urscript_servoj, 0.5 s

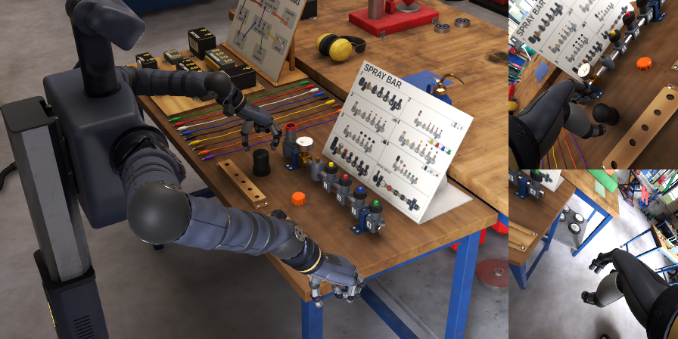R joints 35 120 -69 132 47 -25 63, 337 -467 982, 1 1 -100, 98 -18 1, 48, tips 15 15 125, 24 78 125, 6 78 126, -10 40 66, -21 39 59. L joints 45 54 -55 121 44 -70 39, 502 184 950, 0 0 -100, -94 34 0, 58, tips 15 -10 125, 24 -83 125, 6 -83 125, -10 -40 66, -21 -39 60. Torso joints 740. Base. Camera -232 -1348 1985, 35 76 -55, 89 -45 -5
servoj([0.6161, 2.0897, -1.2040, 2.3115, 0.8148, -0.4285, 1.1062]) # right
rq_move(128) # right
set_thumb([0.015, 0.015, 0.125]) # right
set_index([0.024, 0.078, 0.125]) # right
set_middle([0.006, 0.078, 0.126]) # right
set_ring([-0.010, 0.040, 0.066]) # right
set_little([-0.021, 0.039, 0.059]) # right
servoj([0.7862, 0.9345, -0.9534, 2.1048, 0.7719, -1.2253, 0.6782]) # left
rq_move(101) # left
set_thumb([0.015, -0.010, 0.125]) # left
set_index([0.024, -0.083, 0.125]) # left
set_middle([0.006, -0.083, 0.125]) # left
set_ring([-0.010, -0.040, 0.066]) # left
set_little([-0.021, -0.039, 0.060]) # left
set_torso([0.740])
set_base([0.000, 0.000, 0.0000])

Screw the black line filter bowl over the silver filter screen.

servoj([0.6161, 2.0898, -1.2045, 2.3110, 0.8147, -0.4277, 1.1061]) # right
rq_move(129) # right
set_thumb([0.015, 0.016, 0.125]) # right
set_index([0.024, 0.077, 0.125]) # right
servoj([0.7343, 0.9236, -0.9748, 2.0710, 0.7135, -1.1675, 0.6769]) # left
rq_move(100) # left
set_thumb([0.015, -0.011, 0.125]) # left
set_ring([-0.010, -0.041, 0.065]) # left
